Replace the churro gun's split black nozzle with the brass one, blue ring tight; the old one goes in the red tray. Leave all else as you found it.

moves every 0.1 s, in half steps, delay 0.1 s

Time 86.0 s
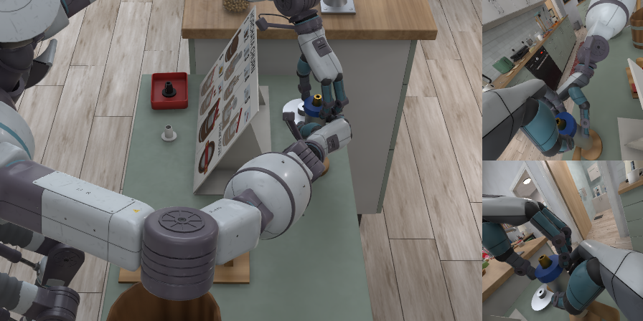C544 R548779566478550584596499526041t524526653i529587654m506588654e480717423 L547763569500600500445500584049t522480653i531410655m506411654e455711671

L502506500500588500500
L502506502500596500500
L502506502500604502500e566526414
L500508502500610502500
L500508502502612500500e562492396
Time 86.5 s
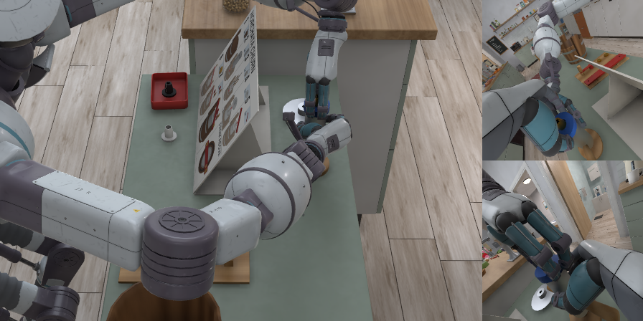C544 R548779566478550584596499526041t524526653i530587654m506588654e480717423 L546763570501600500532500595049t522480653i531410655m506410655e471722653

L500508502502612500500t506447481e559484390
L500508502502604502500e548484398
L502508502502588502500e536488416
L502508500504576499500e523458432
L502510500504574499500e511416436
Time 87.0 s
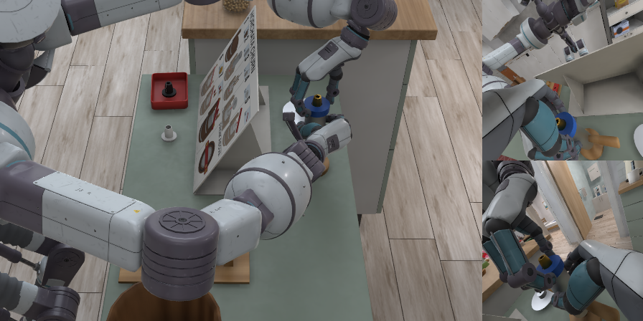C544 R548779566478550584596499526041t524526653i530587654m506588654e480717423 L546763570500600498591500541049t522480653i531411655m506410655e480719635

L502510500504576499500e502388431
L502510502502578500500e496394434
L503510504502572500500e496420444
L503510504502558500500e493448465
L503510504502538500500e495474482
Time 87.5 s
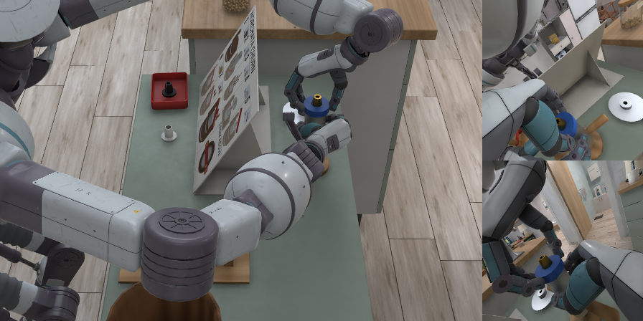C544 R548779566478550584596499526041t524526653i530587654m506588654e480717423 L546763571500600499597500476049t523481653i531411655m506411654e481696619

L502510502502520500500
hold
hold
L506510501500498500500t503456488i498527492m501515495
L508510501t501483498i499511498m501506499
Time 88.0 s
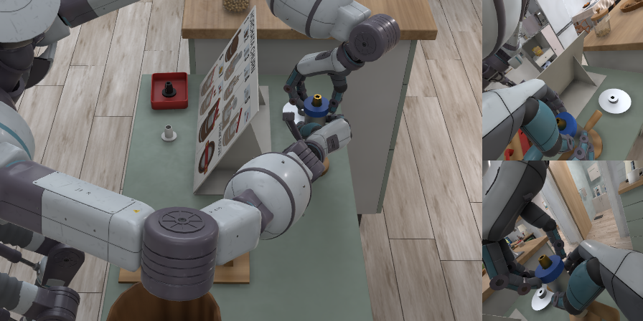C544 R548779566478550584596499526041t524526653i530587654m506588654e480717423 L546763571500600500591500460049t523481653i531411655m506411654e481692616

L508510501500498500500t500501500i501500500m500501500
L506510501500496500500i501500500m501500500
L506510501t501501500i500499500m500500499
L506510501500494500500m500500499
L504506499500476500500t501502500i500498500m500499500e500502502
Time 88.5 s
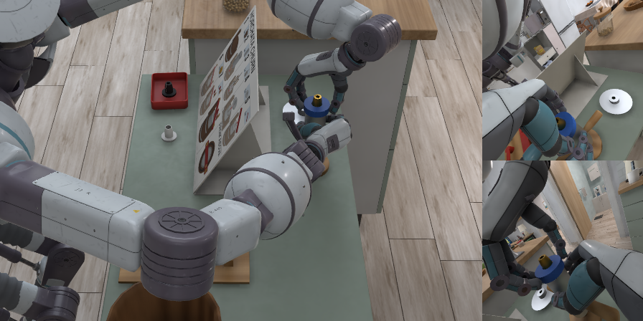C544 R548779566478550584596499526041t524526653i530587654m506588654e480717423 L547763571499600500592501462054t522483653i531408655m506408655e481693616

L504504499500450500500t500504500i500495500m500495500
L504502499500422500500i499490500m500491500e494508529
L502502500498404500500t499502500i499490500m500490500
L500500500498394500500t499499500i499495500m500495500e479504576
L500502500498392500500i500501500m501500500e474526601
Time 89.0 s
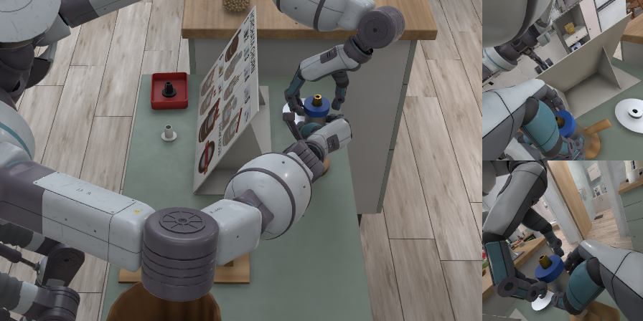C544 R548779566478550584596499526041t524526653i530587654m506588654e480717423 L547764571500600501599500512067t522486653i530399655m505400654e480695621

L500500500496390501500m500502500e465546624
L502502500496390501500e455562634
L502496502496390501500
L502498500496392501500
L504496497496394499500e430468591
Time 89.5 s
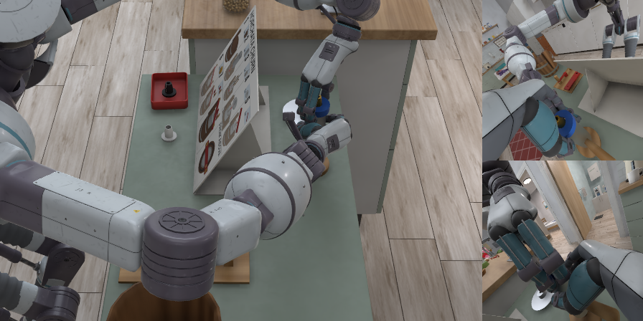C544 R548779566478550584596499526041t524526653i530587654m506588654e480717423 L547764571500600502546498589065t522485653i530400655m506400655e471703649

L504500497496396499500e430446573
L502500498496404499500
L502500500496414499500e445424528
L502502500498422498500
L504500497500428498500e460394477
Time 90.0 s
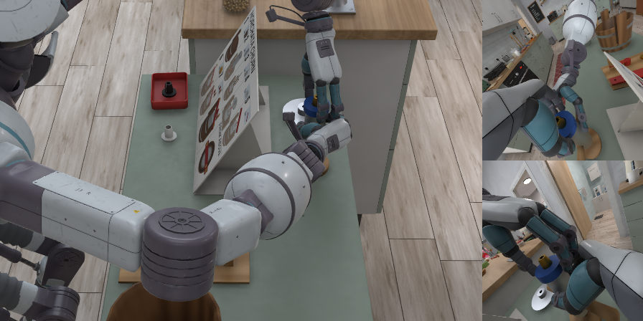C544 R548779566478550584596499526041t524526653i530587654m506588654e480717423 L547764570499600501453499588065t522485653i530400655m506400655e453685664

L501502496500434498500t500499500
L502502498500438498500e471370423
L502500502500442498500e478400432
L502500502502450500500e490450461
L502504502500454500500e500484484
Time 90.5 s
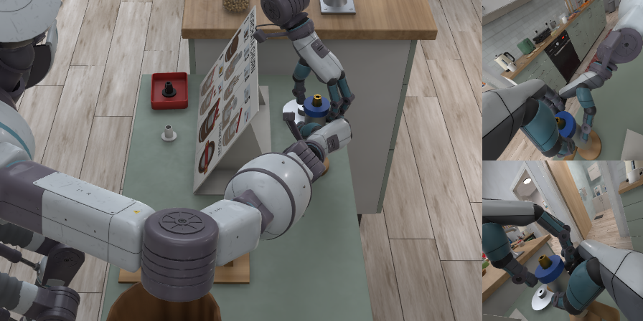C544 R548779566478550584596499527041t524526653i530587654m506588654e480717423 L547764570499600500413500549064t522484653i530400655m506400655e447661651

L505504503500456500500e502490486
L504502499502454500500e506492483
L504502497502440500500e518508485
L506502499502428500500e531530491
L504504501502418500500e545550491
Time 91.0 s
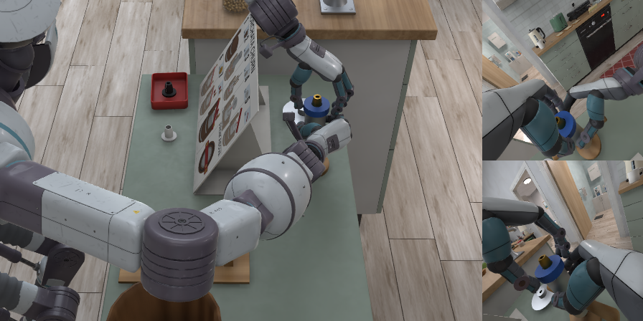C544 R548779566478550584596499527041t524526653i530587654m506588654e480717423 L547764570500600499400500504064t522484653i530400655m506400655e451663648

L504504501502408500500e560568483
L506502499502400502500e573586473
L504504499500396502500e581600460
L504506501503392504500e574574437
L502506502503392504500e558528411
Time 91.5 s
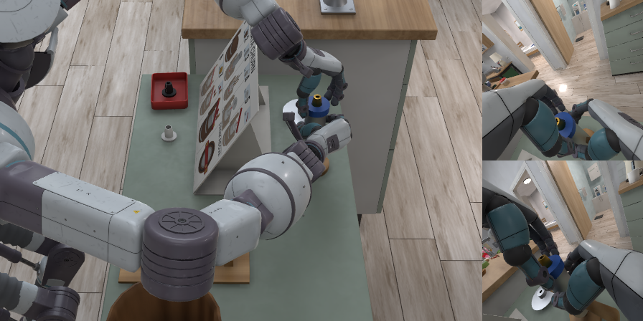C544 R548779566478550584596499526041t524526653i530587654m506588654e480717423 L548763570501600499425500434064t522484653i530400655m505400655e464679645

L502504500503400504500e541502409
L500504500503426504500
L502504500503454504500
L500504502503478504500
L502502500
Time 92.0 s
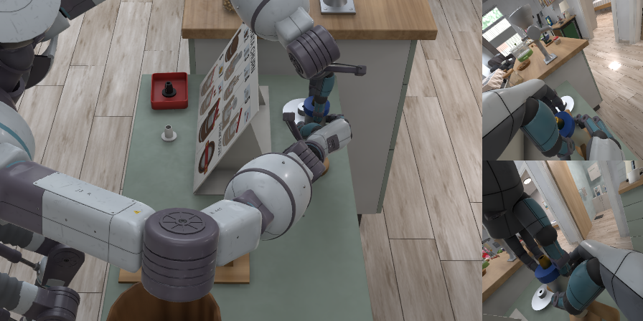C544 R548779566478550584596499527041t524526653i530587654m506588654e480717423 L548764571501600499490499400064t522484653i530400655m505400655e474684628

L502502500
hold
hold
L500502502500502500500m500501500
L498502502500504500500t500496500i500504500m500504500
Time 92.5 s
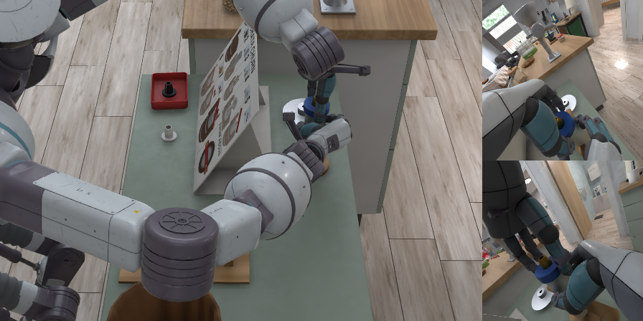C544 R548779566478550584596499526041t524526653i530587654m506588654e480717423 L548764571500600500493500400064t522484653i530400655m505400655e475685627

L498502502500504500500t500495500i500505500m500505500
L500502502500504500500i500505500m500505500
L502502502500506500500t499501500i500505500m500505500
L502502502500510500500i500506500m500505500
L502502502500526500500i500506500m500505500e488488518
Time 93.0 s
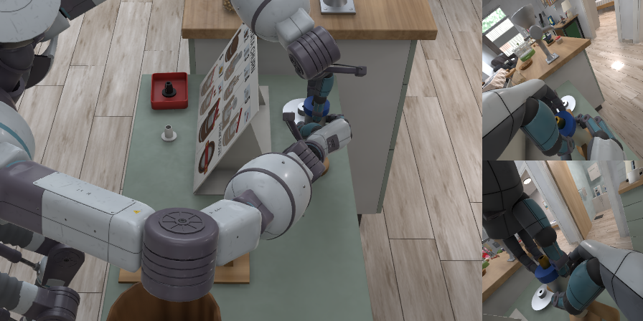C544 R548779566478550584596499526041t524526653i530587654m506588654e480717423 L547764571500600500487500401056t522483654i530407655m506407655e474684629

L502502500500548500500i500501500m500505500
L502502498498576500500t500489499i500506499m500502499e468486559
L502502500498596500500t502469494i499519495m501508497
L500502500498606498500t504452486i499531491m501514495e457532609
L500500500498608498500t505448483i499535489m501516495
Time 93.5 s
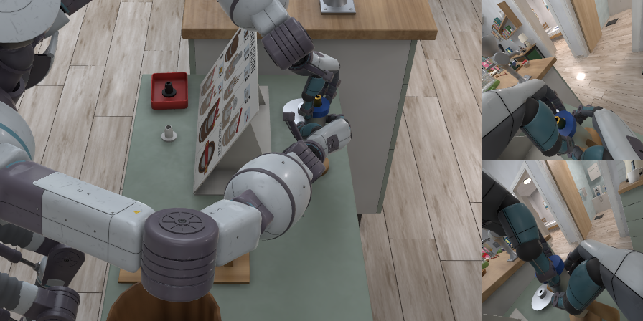C544 R548779566478550584596499526041t524526653i530587654m506588654e480717423 L547764570499600501427500431051t522480653i530408655m506409654e466684645

L502500500498608498500t505448482i500537488m501519494
L500500500498606498500e445536597
L500498500496598499500i499537488
L502498500496588501500
L502498500496582501500e471536549
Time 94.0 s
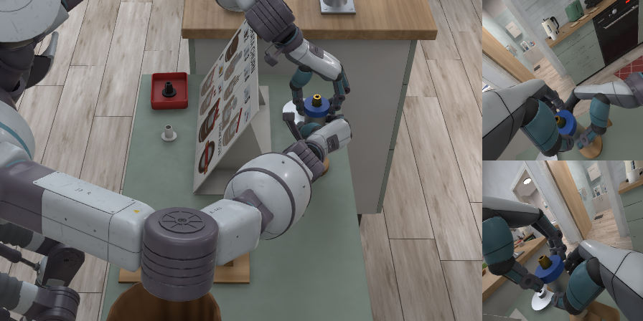C544 R548779566478550584596499526041t524526653i530587654m506587653e480717423 L547764570500600502401499515050t522479653i530408655m506409654e455694667

L500498500496576501500
L500498500496570501500
L502498502496568501500
L502498500498568500500e510566511
L500498502498570500500
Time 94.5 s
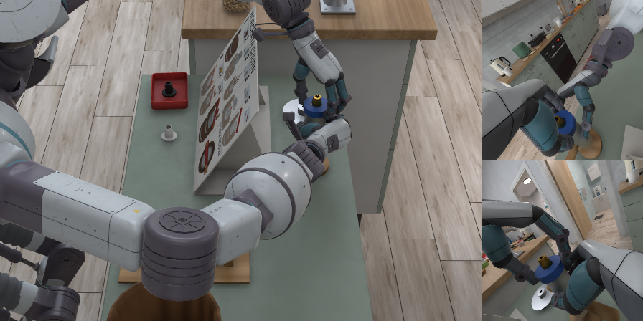C544 R548779566478550584596499526041t524526653i530587654m506587653e480717423 L547764570501600501426500567050t522479653i530408655m506409654e452702672

L500498502498572502500
L500498502498576502500
L500498500498580502500
L500498502498588502500e549534446
L500498502500598500500
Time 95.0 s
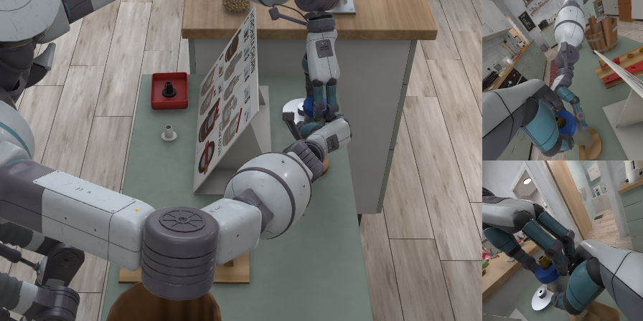C544 R548779567478550584596499526041t524526653i530587654m506587653e480717423 L547765570500600500485500599050t522479653i530407655m506409654e460718668

L500498502500606500500e564516412
L500500502502608500500e563500402
L501500504502608500500e558484397
L501500504502608502500
L503500504504598501500e544480401
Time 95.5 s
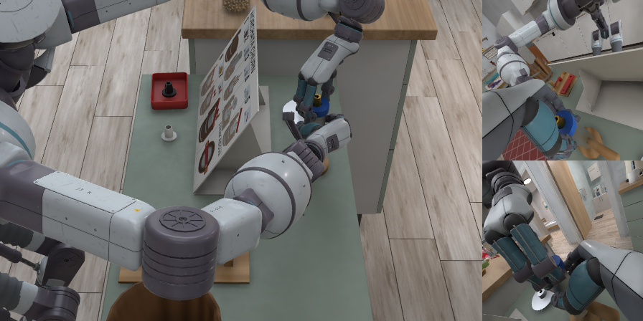C544 R548779567478550584596499526041t525526653i530587654m506587653e480717423 L546764571501600499572500569050t521479653i530408655m506409655e475721647

L503500504504582499500e529460423
L503500504504572499500e515434437
Re500508498 L503502504502572500500e507404434
L505502503502576500500e502388427
L505502503502578498500e496400434
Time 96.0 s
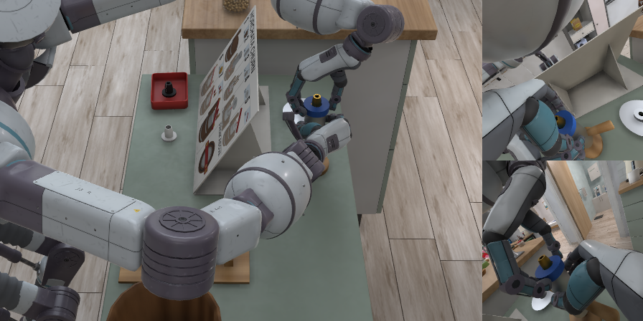C544 R548779567478550584596499526041t525526653i530587654m506587653e480717423 L547764571500600499600500496050t521479653i530408655m506409654e482702623

L505502503502566498500e495432452
L505502503502548500500
L505502503502528500500e498486488
hold
hold
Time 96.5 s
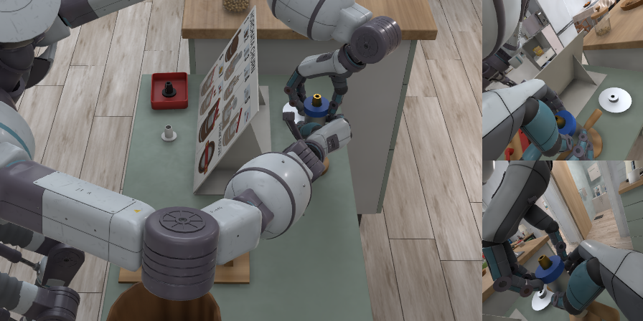C544 R548779567478550584596499526041t525526653i530587654m506587653e480717423 L547764571499600500591501459050t521479653i529408655m506409654e481693616

hold
L502502502500500500500
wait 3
L504502501500498500500t503465492i500525494m500513497
L504502501500496498500t501492499i500506499m500503499
L504502501500494498500t500501500i500499500m501500500
Lm501499500
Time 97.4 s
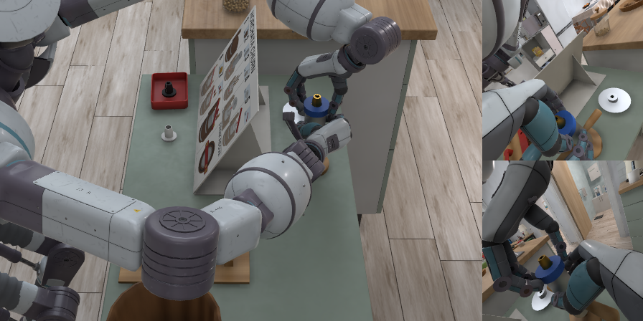C544 R548779567478550584596499526041t525526653i530587654m506587653e480717423 L547764571500600500592500460052t521481653i530407655m505409655e481693616

L504502499500496500500t501500500i500499500
L504502499500492500500t501500500m500499500
L502504500500474500500t501502500i500497500m500497500e501506506
L502504500500450500500t501505499i500493499m500493499
L500502500498424500500t501505500i500491500m500491499e496508531
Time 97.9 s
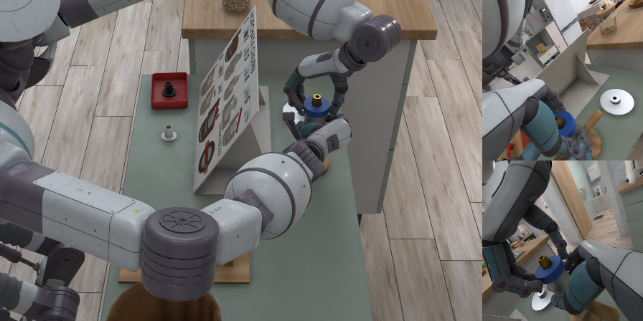C544 R548779567478550584596499527041t524526653i530587654m506587653e480717423 L547764571500600500595500468057t521483653i530405655m506406655e481693616

L500502500498404500500t500502500i500495500m500495500
L500502500498394500500t500499500i500500501m500499500
L500504498498390502500i500502500e472528601
L500502498496390503500t500498500e465546620
L500500498496390501500e458558629
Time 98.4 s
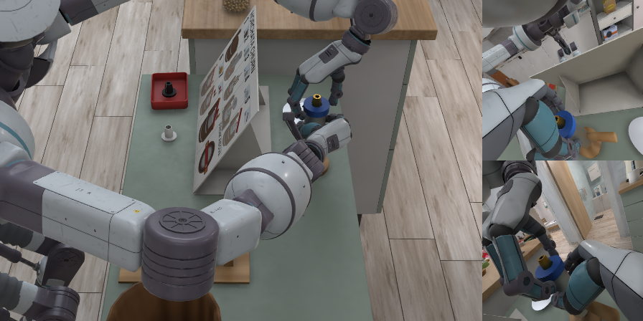C544 R548779567478550584596499527041t524526653i530587654m506587653e480717423 L546764571501600502587499549066t521486653i530399655m506399654e478697631

L502498500496392501500
L504496499496392501500
L501500496496392499500e429470593
L501500496496396499500
L502500498496404499500e439440551
